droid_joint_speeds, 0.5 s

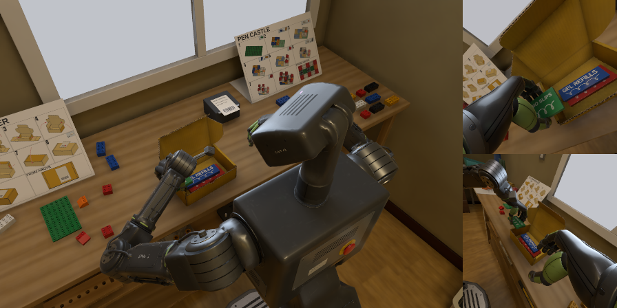R joints 17 44 -4 130 75 -80 12, 385 -163 212, -6 37 -93, 80 57 18, 52, tips 15 13 125, 21 80 126, 4 81 126, -12 81 122, -28 83 109. L joints 45 31 -55 115 23 -93 61, 485 108 112, 1 -1 -100, -100 -4 -1, 51, tips 15 -12 125, 21 -78 125, 4 -78 125, -13 -78 121, -27 -75 109. Torso joints 407. Base. Camera -266 377 1082, 57 -37 -73, -55 -84 0

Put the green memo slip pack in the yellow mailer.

[0.00, 0.00, 0.00, 0.00, 0.00, 0.00, 0.00, 0.45, 0.000, 0.000, 0.000, 0.000, 0.000, 0.000, 0.000, 0.000, 0.000, 0.000, 0.000, 0.000, 0.000, 0.000, 0.000, 0.14, -0.60, -0.26, -0.63, -0.25, 0.05, 0.14, 0.62, 0.000, 0.000, 0.000, 0.000, 0.000, 0.000, 0.000, 0.000, 0.000, 0.000, 0.000, 0.000, 0.000, 0.000, 0.000, -0.001, 0.000, 0.000, 0.000]
